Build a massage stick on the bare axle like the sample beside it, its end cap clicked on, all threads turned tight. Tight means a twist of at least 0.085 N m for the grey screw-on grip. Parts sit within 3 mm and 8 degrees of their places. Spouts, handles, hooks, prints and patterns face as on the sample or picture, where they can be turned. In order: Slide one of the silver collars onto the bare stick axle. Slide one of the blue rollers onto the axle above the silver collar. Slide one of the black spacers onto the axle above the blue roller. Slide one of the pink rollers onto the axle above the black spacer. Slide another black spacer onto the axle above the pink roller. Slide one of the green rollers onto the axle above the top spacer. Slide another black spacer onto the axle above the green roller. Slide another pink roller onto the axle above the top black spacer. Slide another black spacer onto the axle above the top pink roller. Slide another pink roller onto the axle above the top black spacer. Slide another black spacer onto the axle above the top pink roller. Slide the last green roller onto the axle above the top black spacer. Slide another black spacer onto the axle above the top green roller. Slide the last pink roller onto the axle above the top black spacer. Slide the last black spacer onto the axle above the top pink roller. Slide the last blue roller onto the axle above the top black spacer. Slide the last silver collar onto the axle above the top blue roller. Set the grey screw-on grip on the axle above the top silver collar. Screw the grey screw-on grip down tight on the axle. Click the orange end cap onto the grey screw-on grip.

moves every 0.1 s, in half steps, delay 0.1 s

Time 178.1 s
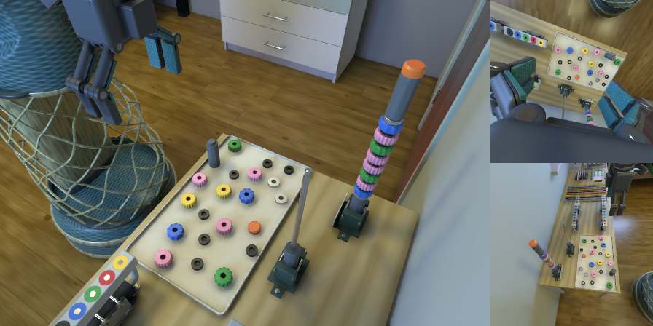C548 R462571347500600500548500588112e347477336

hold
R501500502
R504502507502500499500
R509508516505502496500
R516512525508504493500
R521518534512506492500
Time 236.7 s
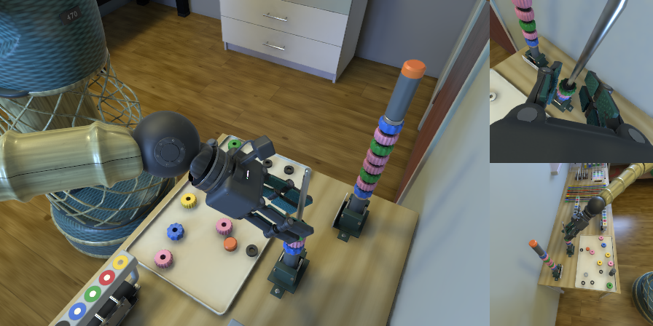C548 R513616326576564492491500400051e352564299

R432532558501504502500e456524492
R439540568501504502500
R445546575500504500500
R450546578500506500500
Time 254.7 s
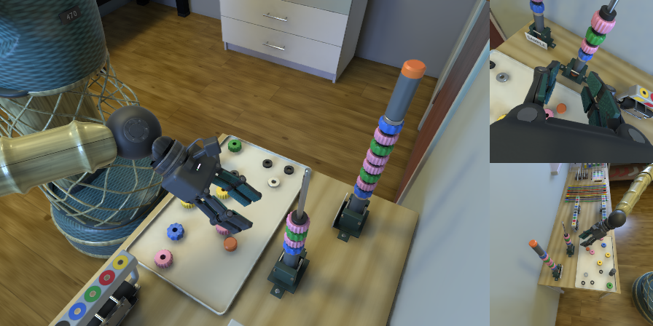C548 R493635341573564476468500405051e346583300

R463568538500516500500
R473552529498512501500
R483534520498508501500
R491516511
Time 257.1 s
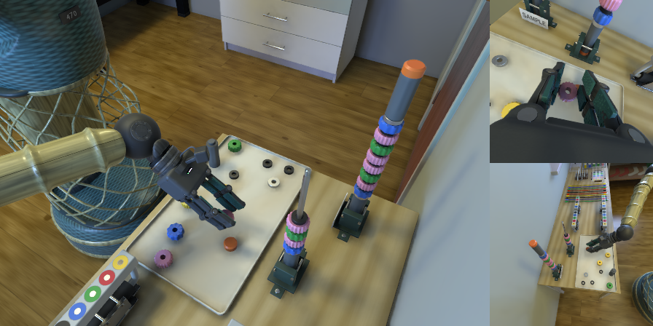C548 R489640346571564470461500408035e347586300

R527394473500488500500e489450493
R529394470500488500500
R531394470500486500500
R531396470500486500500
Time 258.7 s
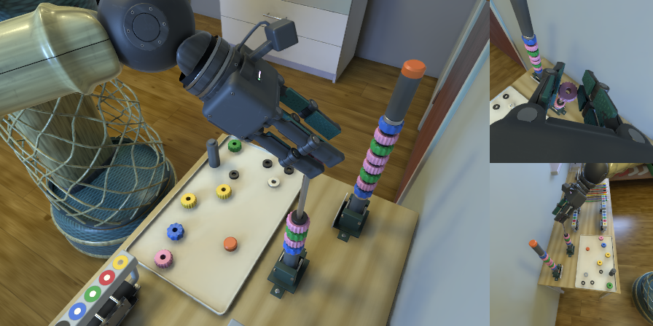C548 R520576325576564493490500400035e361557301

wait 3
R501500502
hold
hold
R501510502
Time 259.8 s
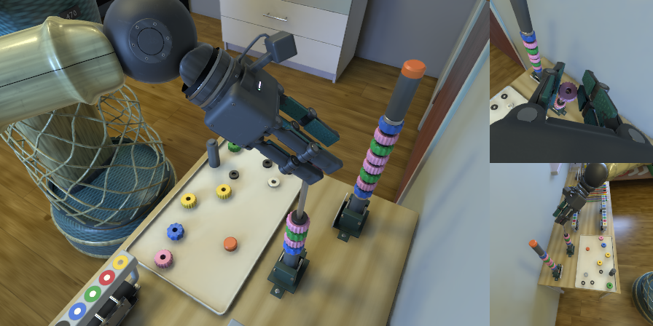C548 R520581325576564493490500400035e361559301

R501582502500514500500e506534500
R501590502500516500500e506540500
R501586502500514500500e508536500
R499564502500510500500e507526502
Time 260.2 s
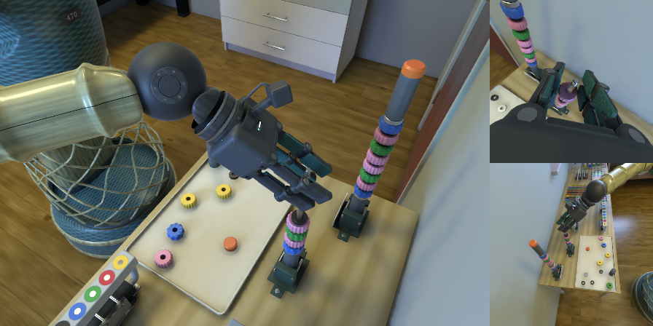C548 R521599325575564485480500402035e362567301

R499540502500506500512
R501518502
hold
hold
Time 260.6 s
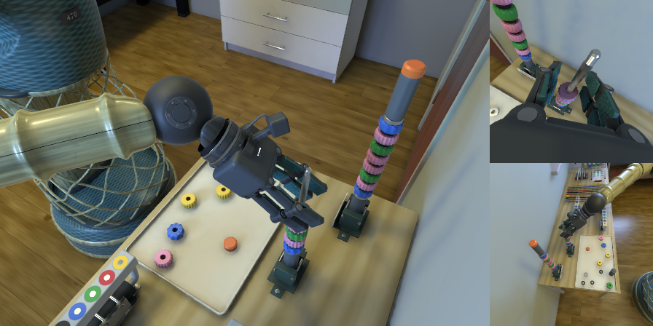C548 R521607325575564482476500403047e362569301

hold
R500500500
hold
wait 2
R475498507
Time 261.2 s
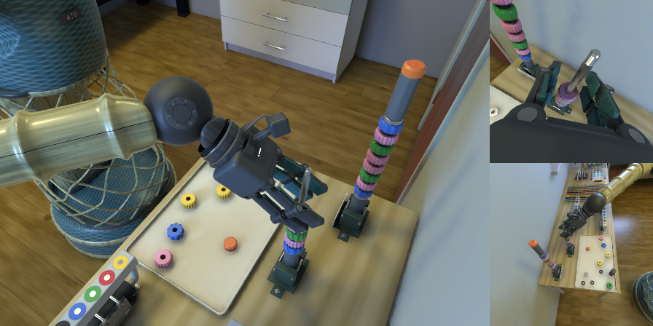C548 R520607325575564482477500403047e362569301

R451498517500500500493
R436508536500504500500
R440522558500506500500
R462540576498508501500e498528501
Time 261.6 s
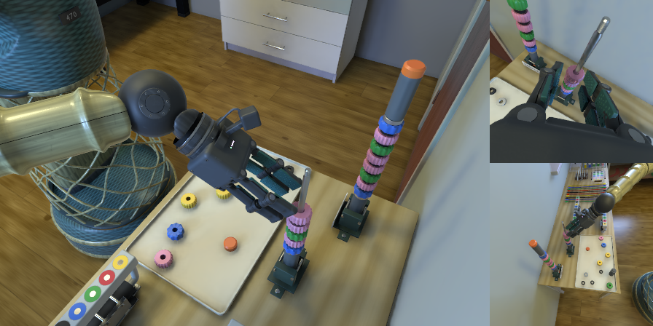C548 R508609332574564480474500403040e354570300

R485552588500508500500
R501560594501510502500
R507562594501512502500
R511558593500510500500
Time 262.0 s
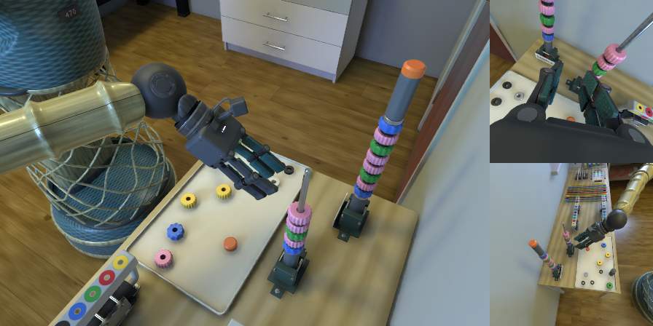C548 R507621352572564475467500406040e364577302

R509558591500510500500
R509558591500512500500e575546528
R509558591500512500500e579550535
R510558589500510500500e579550541
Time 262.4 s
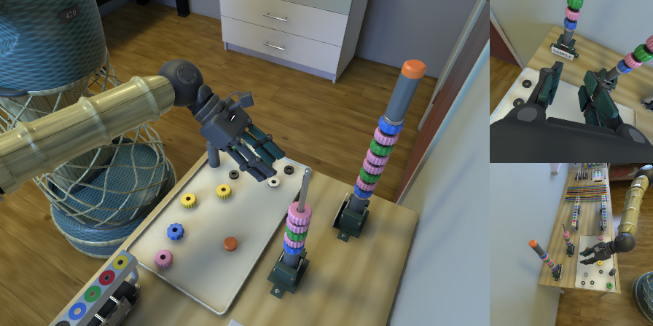C548 R509634372570564469459500409040e380587308

R510556589500510500500
R508556588500510500500
R507552579500508500500
R506538561500506500500
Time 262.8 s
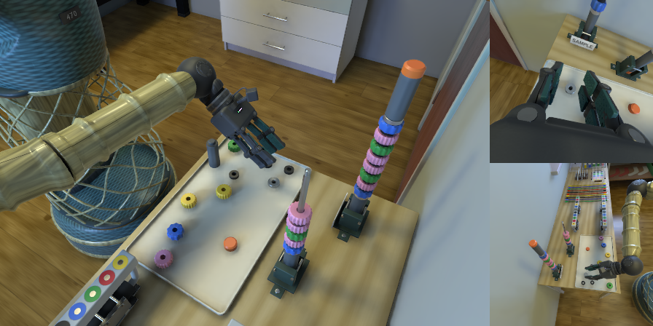C548 R511646390568564464453500412040e396596318

R504524541
R502512520
hold
hold
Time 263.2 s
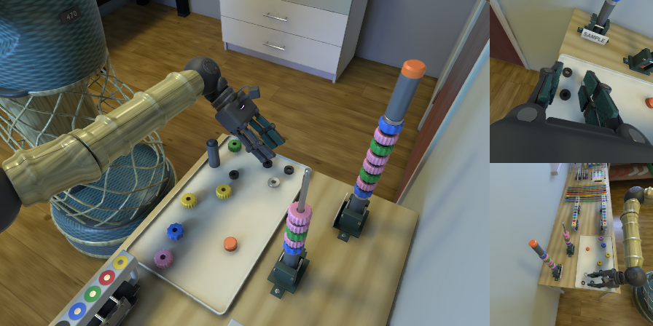C548 R511649396567564463451500413040e401599322

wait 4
R499500498
hold
hold
hold
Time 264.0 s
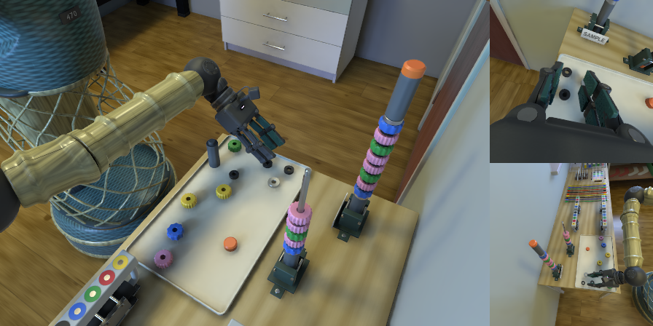C548 R511649395567564463452500412040e400599321

R502518501
R502538501
R502542501
R501530502
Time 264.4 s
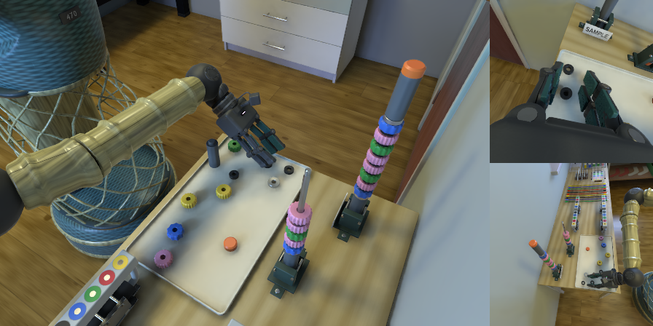C548 R512656395567564463452500413040e400602322

R498516501
Re499510502
R500500500
R500500500500500500478
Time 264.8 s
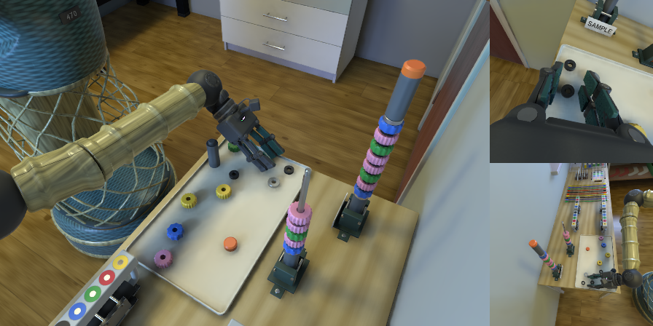C548 R511658395567564463452500413040e400603323

hold
hold
hold
R500496500
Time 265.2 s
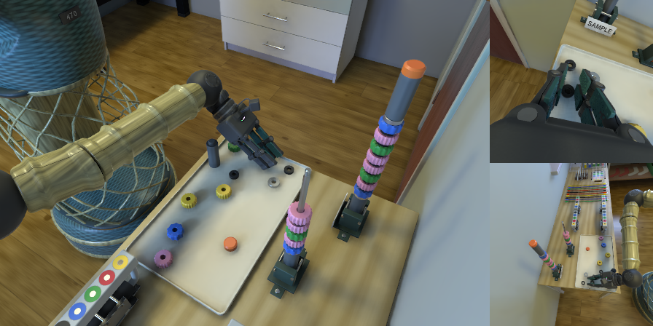C548 R511658395567564463452500413024e400603323

R501474498500500500491
R501450489
R499430469500496500500e478460475
R498416451500492500500e457450461
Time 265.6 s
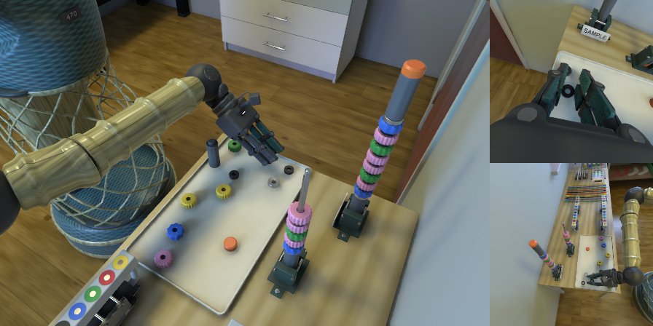C548 R512648392568564464452500412024e398598320

R496414439500488500500e445444456
R497416434500488500500e441442457
R498418432500488500500e438444460
R497420428500488500500e437444465
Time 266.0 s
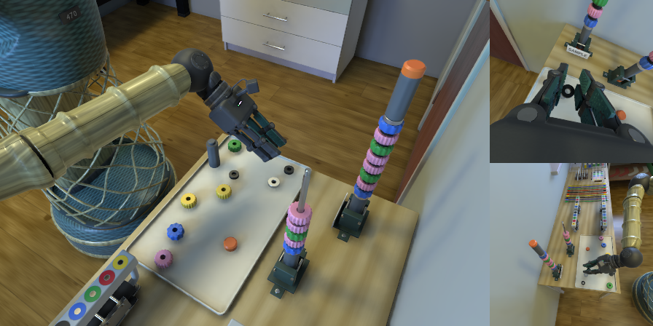C548 R511630378571564470460500408024e385585310

R497420428500486500500e436448469
R497422428500486500500e435454471
R497420428500486500500e439454477
R497422428500488500500e439456479
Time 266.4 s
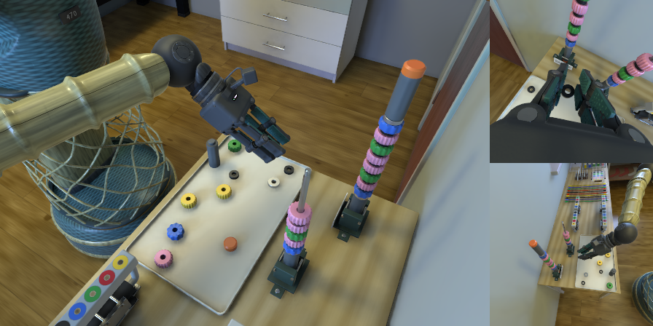C548 R510613362573564477470500405024e371575304

R497422428500488500500e445458483
R498422430500486500500e447462484
R498420430500486500500
R497420428500488500500
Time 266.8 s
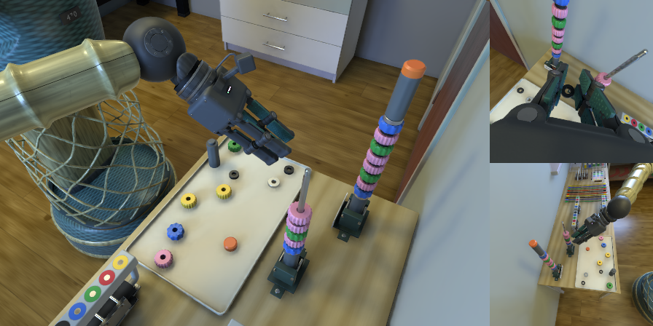C548 R510595346575564485480500402024e359566301

R500424429500488500500
R506424429500488500500e476480497
R524436434500490500500
R540452444498492501500
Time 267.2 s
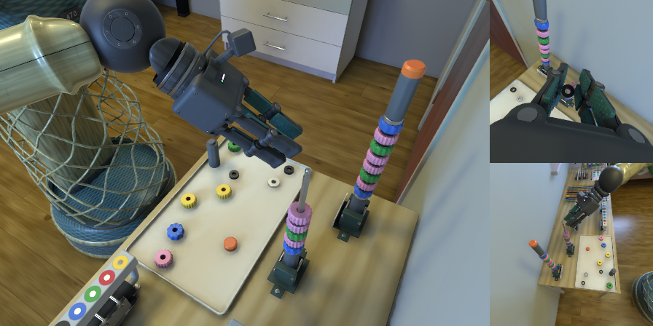C548 R512580330576565492489501401024e355560300

R547474467498496499500
R540492486
R522502498
hold
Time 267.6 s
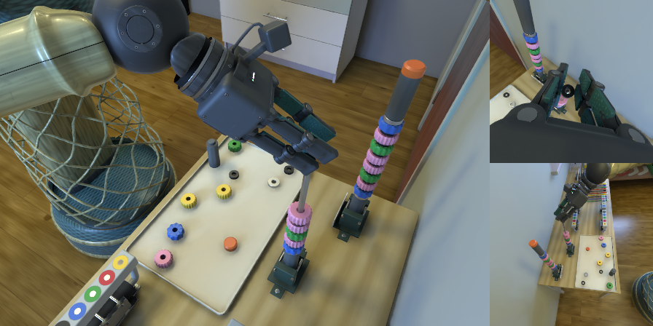C548 R520576325576564493491500400024e360558301

hold
hold
hold
hold
hold
